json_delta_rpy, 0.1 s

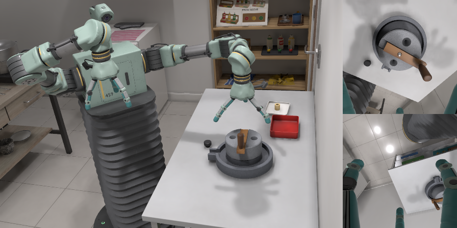R 439 -108 394, 0 0 -100, 0 100 0, 142, tips 0 -82 147, 71 41 147, -71 41 147. L 549 357 217, 0 0 -100, 94 34 0, 142, tips 0 110 127, 95 -55 129, -95 -55 129. Base. Camera 1614 -349 953, -82 32 -48, 42 90 -11

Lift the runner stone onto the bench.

{"left": {"position": {"x": -0.4, "y": 0.3, "z": -1.7}}}
